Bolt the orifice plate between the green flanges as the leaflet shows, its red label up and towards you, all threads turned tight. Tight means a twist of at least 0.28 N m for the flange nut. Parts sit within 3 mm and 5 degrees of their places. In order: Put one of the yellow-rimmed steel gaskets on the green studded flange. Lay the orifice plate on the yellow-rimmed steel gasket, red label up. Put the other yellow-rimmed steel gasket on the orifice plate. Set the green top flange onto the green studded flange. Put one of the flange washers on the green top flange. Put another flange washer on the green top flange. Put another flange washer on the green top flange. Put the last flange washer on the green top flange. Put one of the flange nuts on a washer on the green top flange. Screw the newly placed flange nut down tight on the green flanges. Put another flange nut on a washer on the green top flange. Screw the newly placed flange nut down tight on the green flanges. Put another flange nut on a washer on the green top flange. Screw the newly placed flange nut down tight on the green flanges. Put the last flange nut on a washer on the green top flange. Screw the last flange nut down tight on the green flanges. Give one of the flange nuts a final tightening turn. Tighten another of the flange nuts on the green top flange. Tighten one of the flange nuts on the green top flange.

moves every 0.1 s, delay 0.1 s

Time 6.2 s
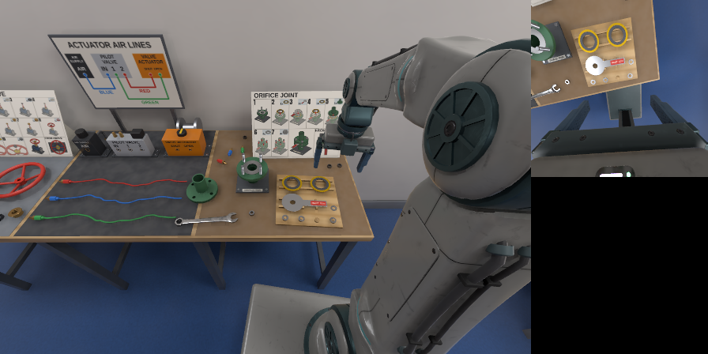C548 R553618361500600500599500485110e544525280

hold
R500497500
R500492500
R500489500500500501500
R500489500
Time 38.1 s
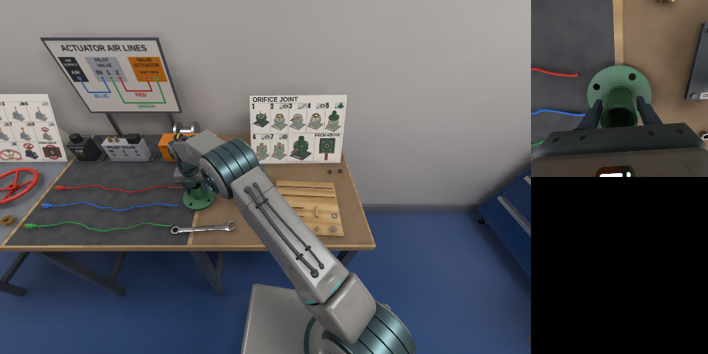C548 R435681387500600500600500507061e485581326

R500500500500500500460
R500500500500500500490
R500500500500500500490
R500500500500500500490
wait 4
R500493500
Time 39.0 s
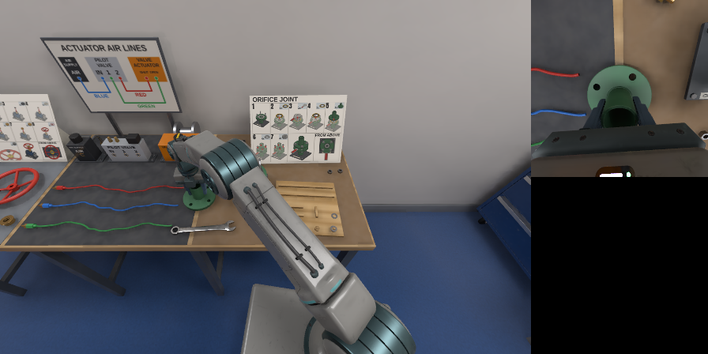C548 R435681387500600500600500507047e484582326

R501484500
R504472501500501500500e503485494
R507460502500503501500e506478492
R512450503501504501500
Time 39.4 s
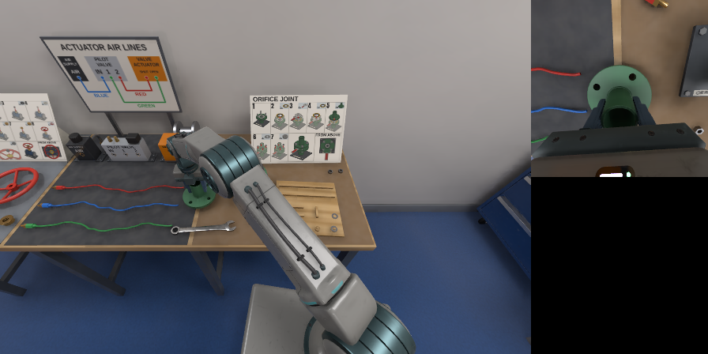C549 R436676387501600500600499506047e485579325

R517448505501505500500
R521449506500505500500
R525453506500505500500
R529456508500505501500
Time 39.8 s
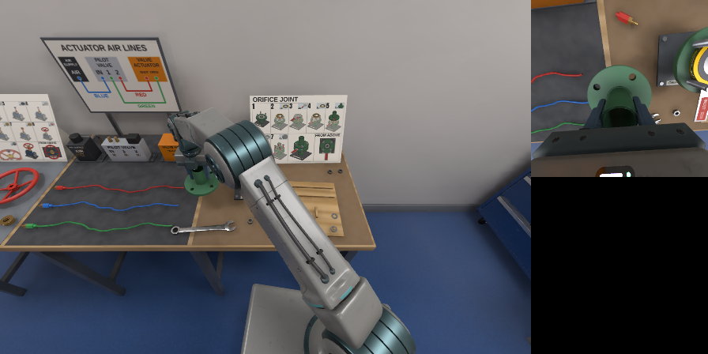C549 R443658389501600499600499498047e490569322

R533459509501505501500
R539467510500505500500
R542474511500506500500
R545482511500506500500
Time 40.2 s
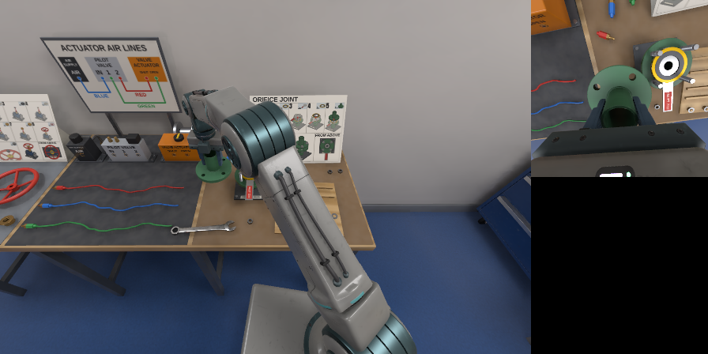C549 R457644393500600500600500491047e499559321

R546487512501505500500
R546493512500505500500
R543497512500505500500
R538501510500504500500
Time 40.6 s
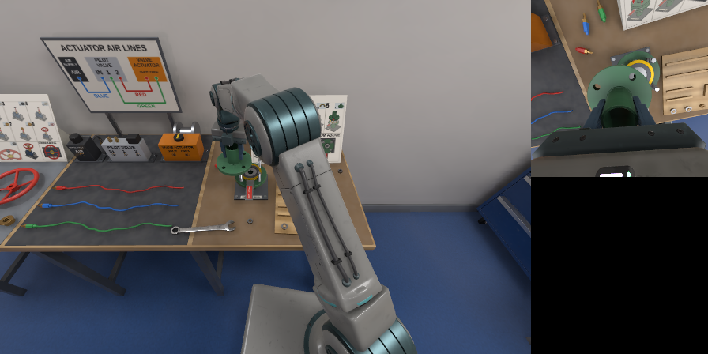C549 R476642399500600500599500483047e508554321

R530502507
R519503504500501500500
R511504502
R504502500
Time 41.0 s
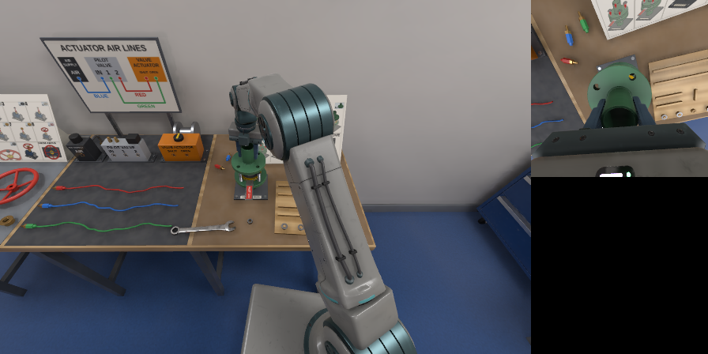C549 R487645402500600500598500480047e513553323

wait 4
R501494499
hold
hold
hold
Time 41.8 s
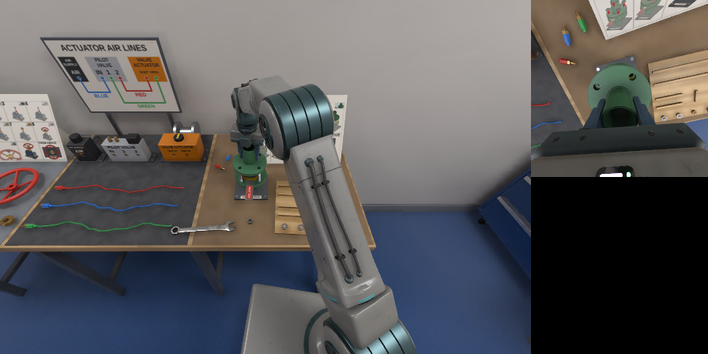C549 R488647402500600500598500480047e513553324

hold
R501494498
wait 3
R500495499
R501496500
R501498500
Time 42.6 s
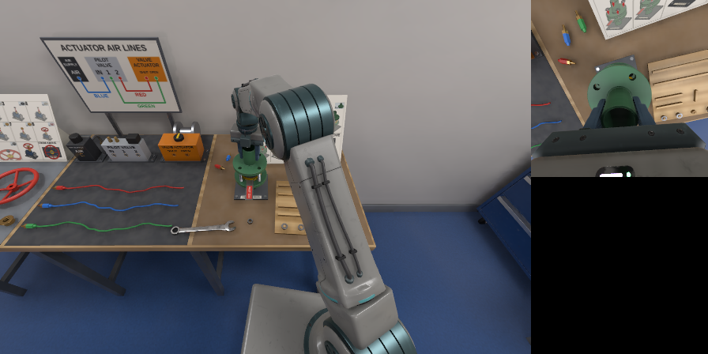C549 R488647402500600500598500480047e513553323

R501499499
R500499498
R500500498
R500505499
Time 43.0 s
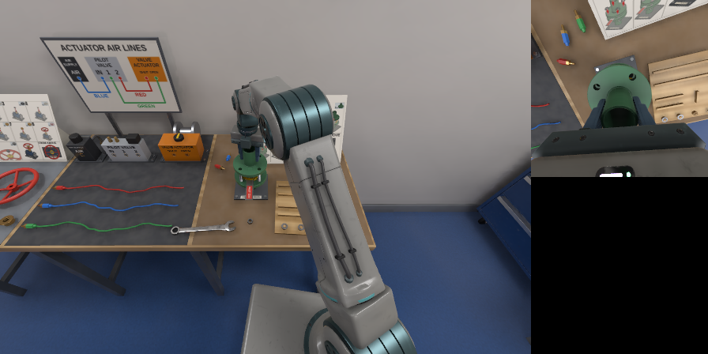C549 R488648402500600500598500480047e513554324

R501509499
R501511499
R501509499
R500506500
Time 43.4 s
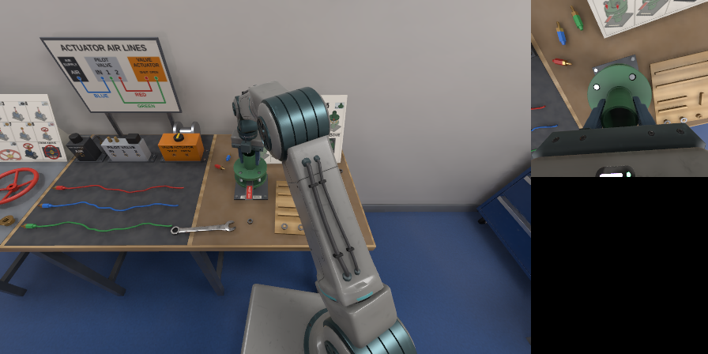C549 R488654402500600500598500480047e512556325

R501503500
R501499499
hold
hold
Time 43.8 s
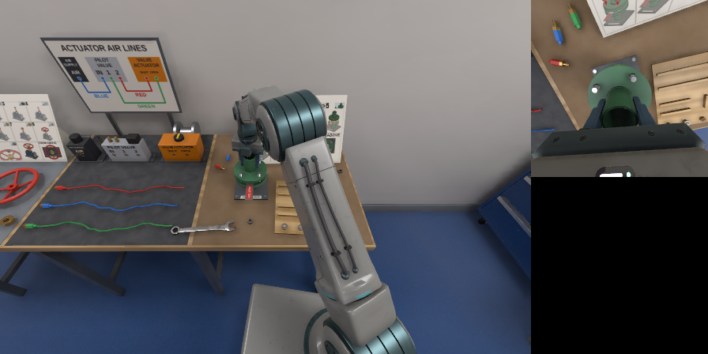C549 R488657402500600500598500480047e512557327

R501495500500500500500
hold
hold
R500495499
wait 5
R501499499500500500515
hold
hold
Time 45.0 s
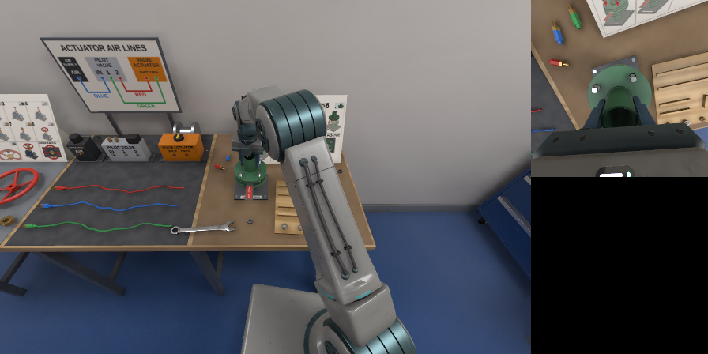C549 R488657402500600500598500480049e512557327

hold
hold
hold
hold
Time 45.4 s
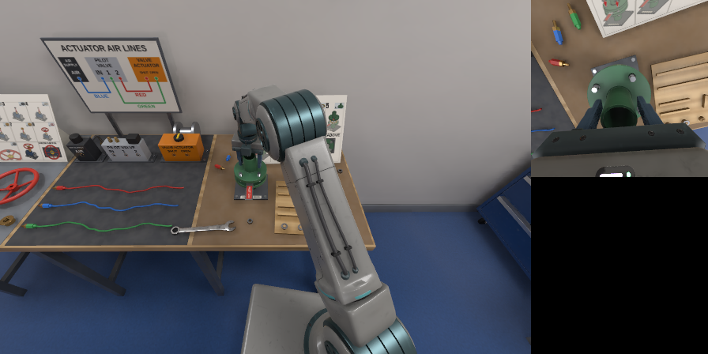C548 R488656402500600500598500480062e512557327

hold
R500500500
R499501501
hold
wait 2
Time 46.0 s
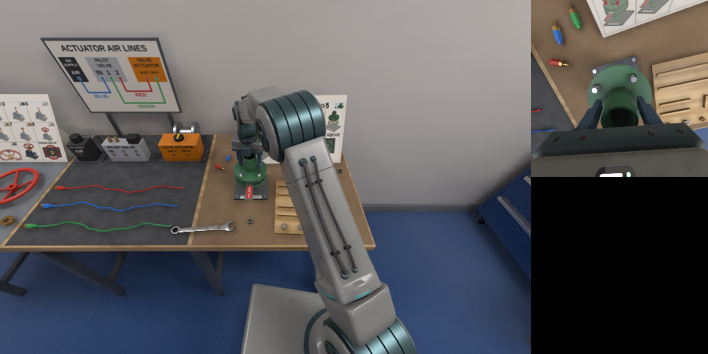C548 R488657402501600500598499480062e511557327

R501489499
R501477499
R501467499
R501466498
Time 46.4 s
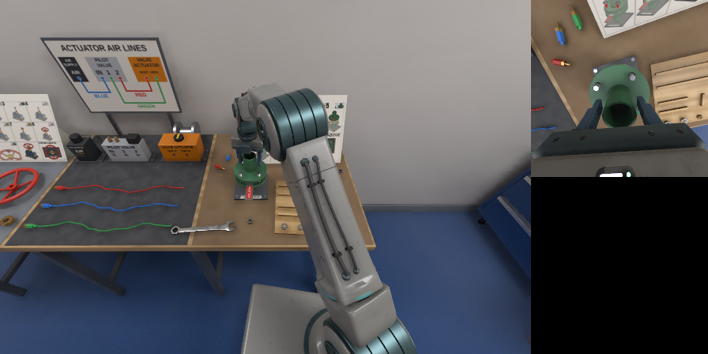C548 R488652402500600500598500480062e512555326

R503472494500497500500
R507481488500494500500
R513492479500490500500
R519501472500486500495
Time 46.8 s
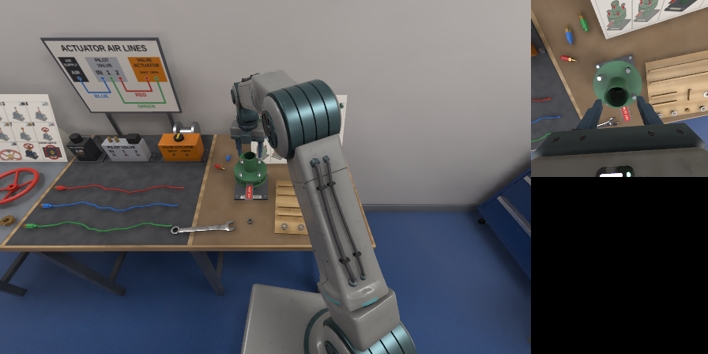C548 R489641400500600500599500484062e515550321

R524510464500481500500
R527517459500478500495
R528522456500477500500
R528525457499477500494
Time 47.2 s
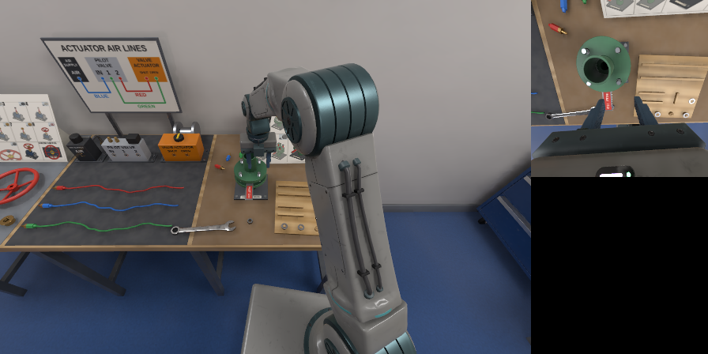C548 R498644386500600501600500510052e522541312

R527527458499477500500
R526529459500477500495
R525531460500477499500
R524533463500477499497
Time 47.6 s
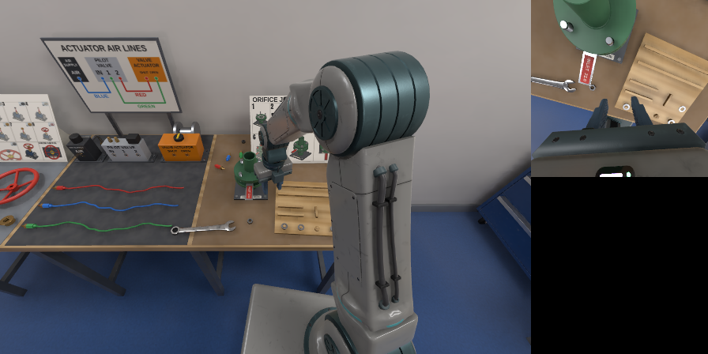C548 R509656368500600500591500542041e529535306

R521536468500479500500
R518537474500482500500
R512533483500489500500
R506526491
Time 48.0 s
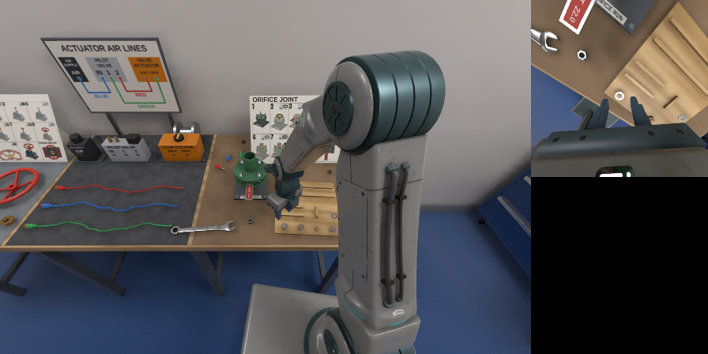C548 R518670354500600501574500568038e532536309

R502514496
hold
hold
hold
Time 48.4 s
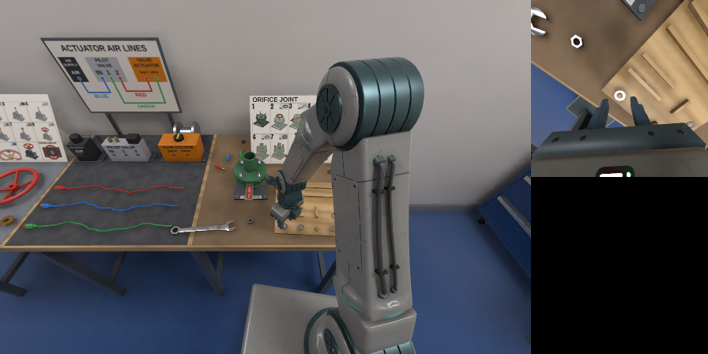C548 R520677351500600501571500570038e532539313

R500500501
hold
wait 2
R500507501499500500497
R500514502
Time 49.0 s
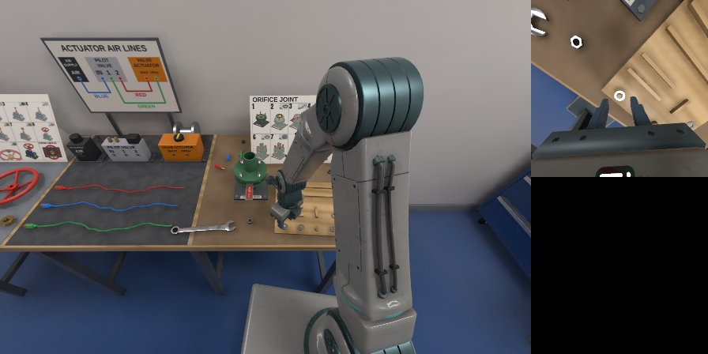C548 R519678352500600501571500570037e531539313

R500516502
R500512500
R500509499
R500507500
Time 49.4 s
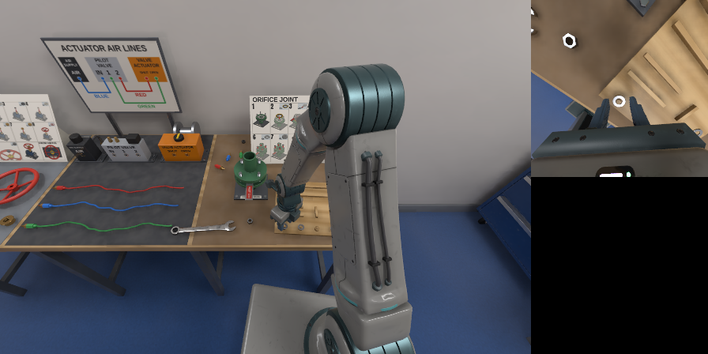C548 R519683352500600500571500570035e530543318

R500504500
hold
hold
R500500500500500500465
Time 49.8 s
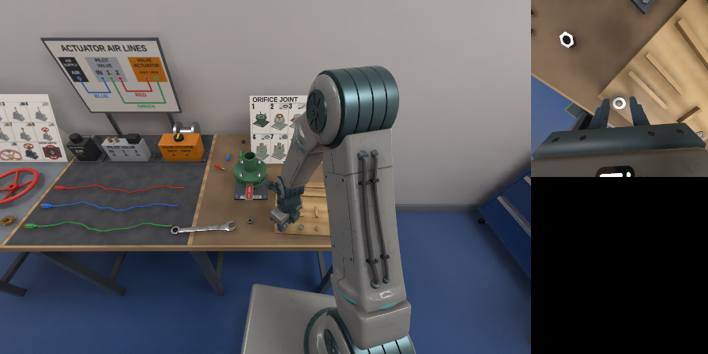C548 R519685352500600500571500570035e530544320

hold
hold
hold
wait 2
R499489501
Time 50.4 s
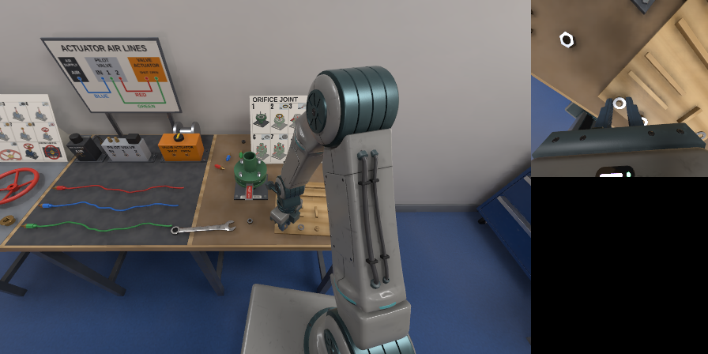C548 R519685352500600500571500570023e530544320

R498477503
R494468511
R489465520
R483463530
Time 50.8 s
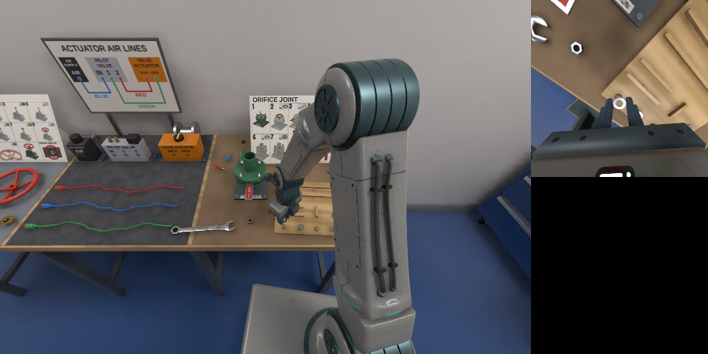C548 R518675355500600500571500570023e531540314

R479463536500499500500
R477465540
R476467541
R476468542
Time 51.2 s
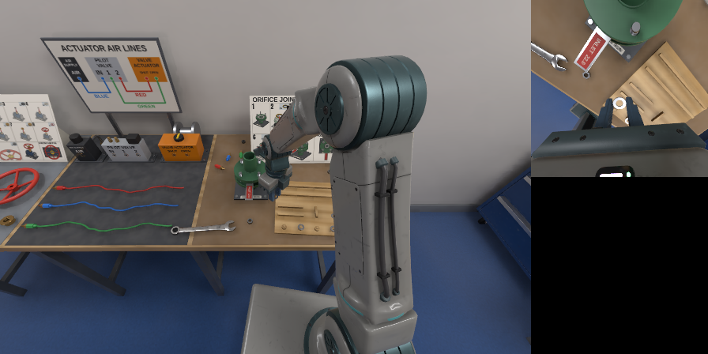C548 R509660370500600500571500571023e531538311

R476470542
R478475539
R481482533
R486492524
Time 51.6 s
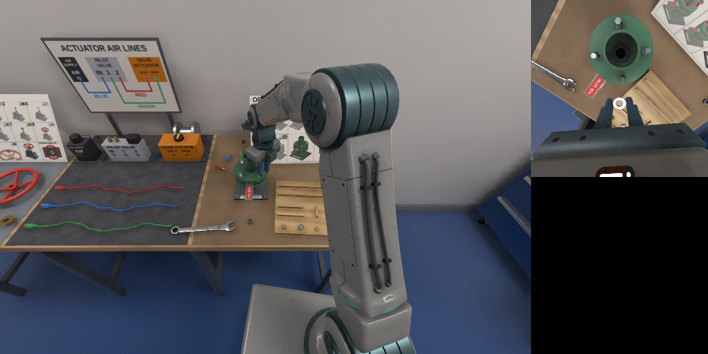C548 R500648387500600499571500571023e527542316

R491499516
R496502508
hold
R500500500
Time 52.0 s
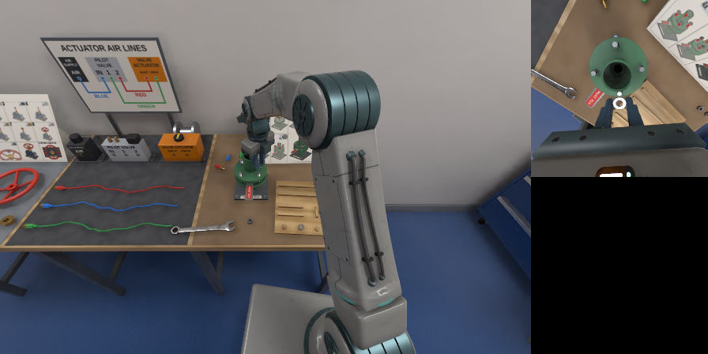C548 R496648393500600500571500571023e525546321

hold
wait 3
R500509500
R499517500
R499521501
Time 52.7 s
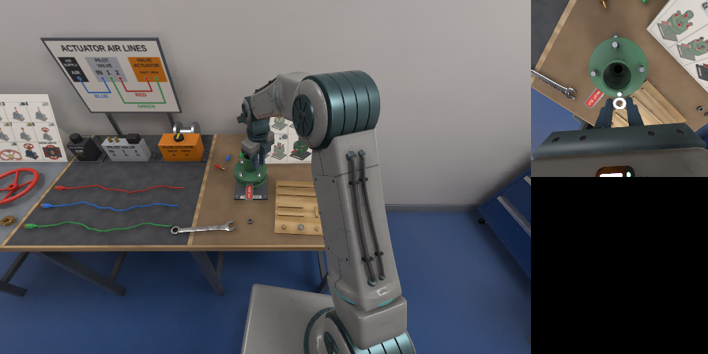C548 R496649393500600500571500571023e525547321

R500519501
R501515500
R500510500
R500507500
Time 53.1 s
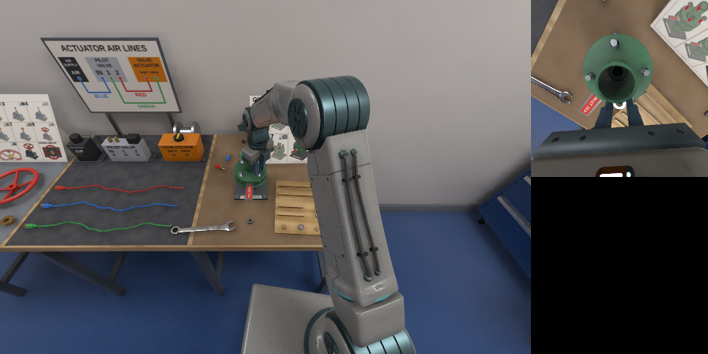C548 R496657393500600500571500571023e524550324

R500507500
R500507500
R500507500
hold
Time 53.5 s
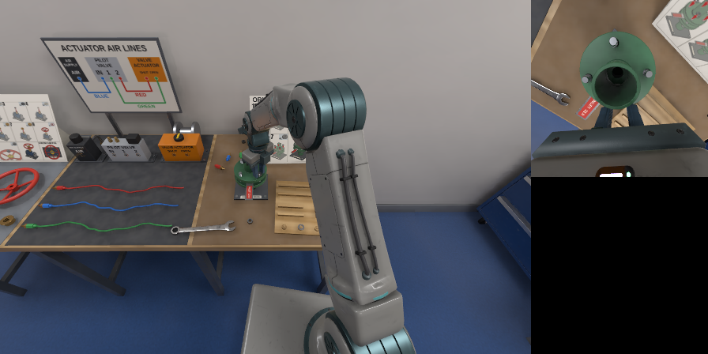C548 R496660393500600500571500571023e524551326

hold
hold
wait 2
R500500500500500500510
R500500500500500500509
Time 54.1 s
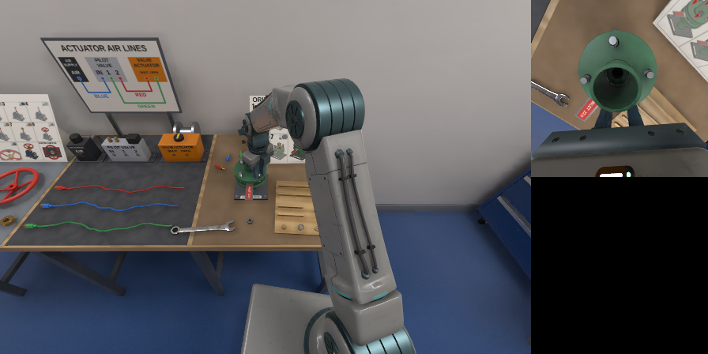C548 R496661393500600500571500571023e523551326

hold
hold
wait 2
R501490499
R502482498
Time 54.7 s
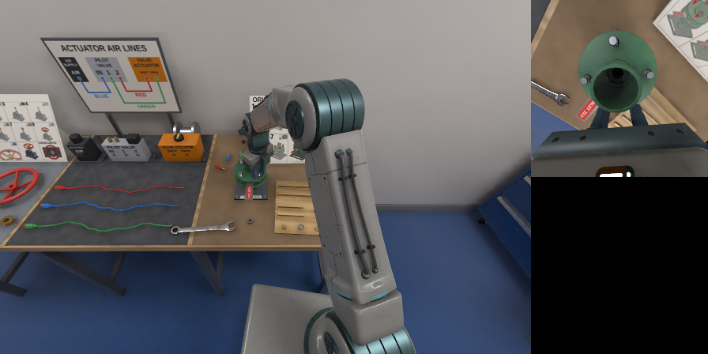C548 R496661393500600500571500571032e523551326

R506482493
R511489487
R519497479
R527504472500500500503
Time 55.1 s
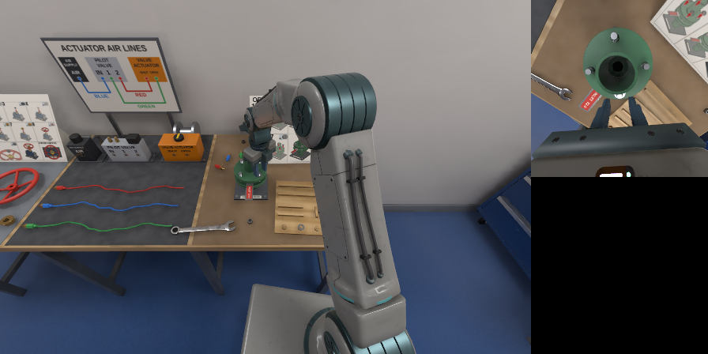C548 R498655390500600500571500571032e526547322

R532511465
R534516462
R535519461
R536520462
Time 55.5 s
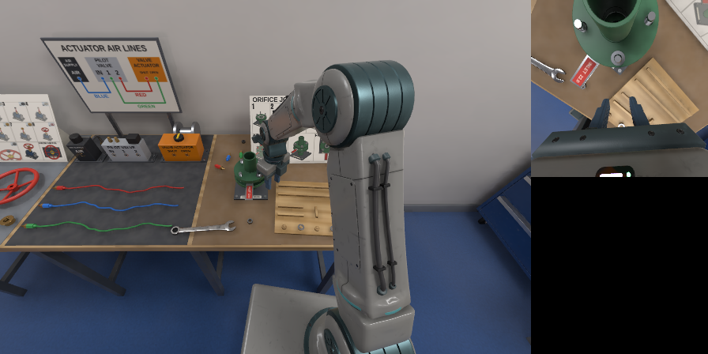C548 R511659377500600500571500571035e531540314

R535521463
R534522463500501500503
R532523465
R529524469
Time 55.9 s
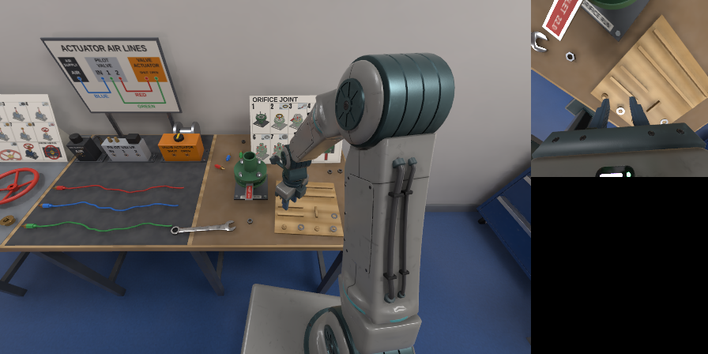C548 R525667361500600500571500570038e537537310

R521522478
R513519486
R506511493
hold
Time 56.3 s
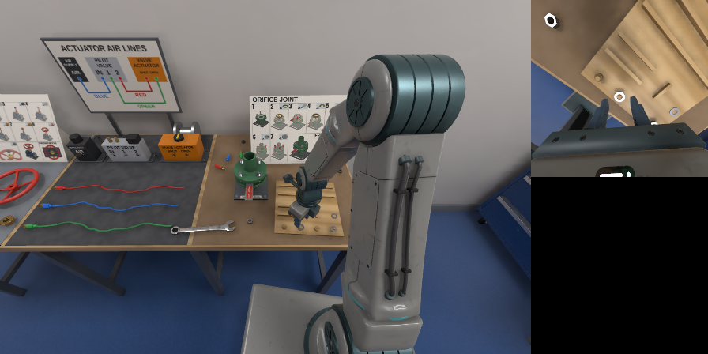C548 R534677351500600500571500570038e541538313

hold
hold
R500500500
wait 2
R500507500500500500497
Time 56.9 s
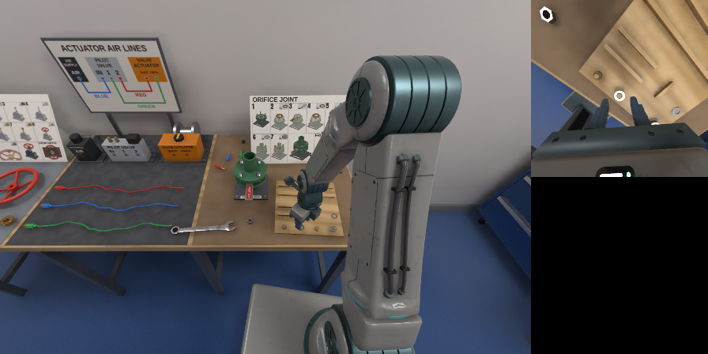C548 R535677350500600500571500570038e541538313

R500514501
R500516501
R500512501
R500509500
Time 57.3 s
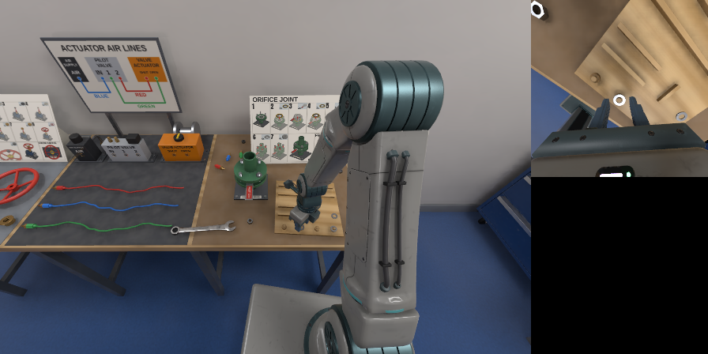C548 R535683350500600500571500570035e540541317

R500507500
hold
R500501500
R500500500500499500465
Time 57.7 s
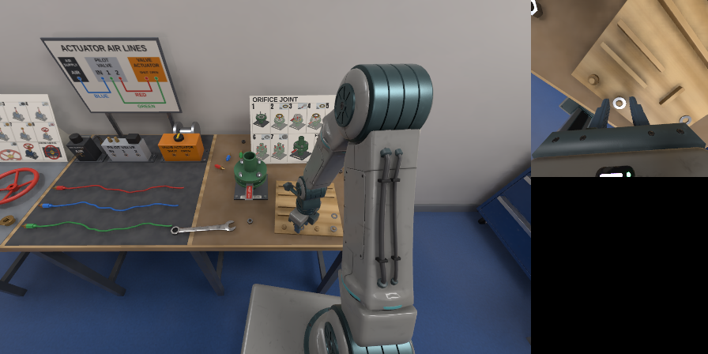C548 R535685351500600500571500570035e540543320

hold
R500500500500500500500
hold
hold
hold
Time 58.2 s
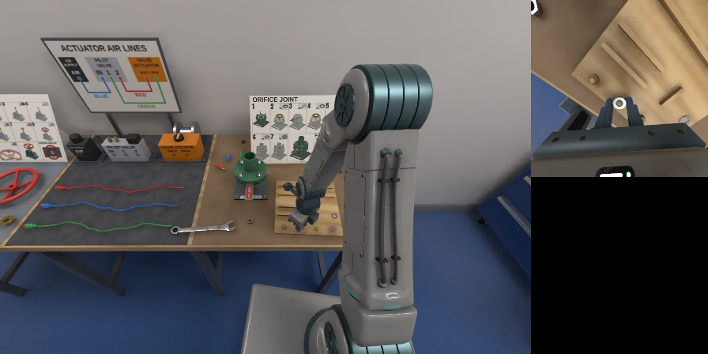C548 R534685351500600500571500571023e540543320

R499489501
R497478503
R491470510e495485478
R483468518
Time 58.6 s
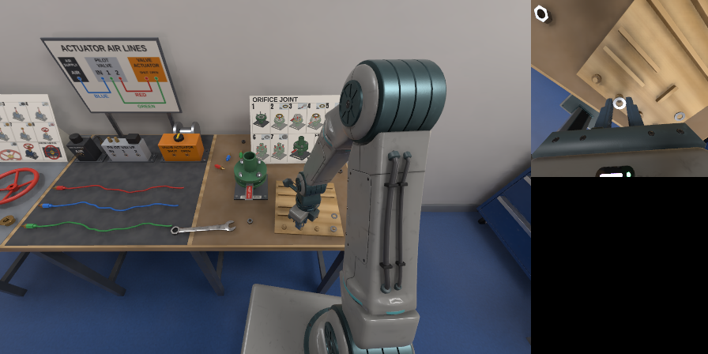C548 R534679352500600500571500570023e540540316

R474466527
R470465531
R468466533
R467467534
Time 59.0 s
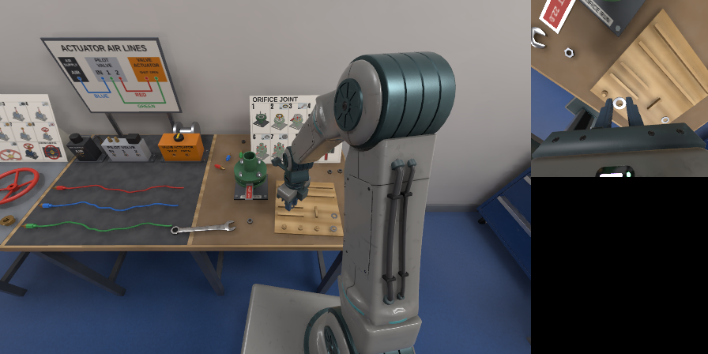C548 R523665363500600500571500571023e536536310

R467468535
R467469536
R466470536
R466470536
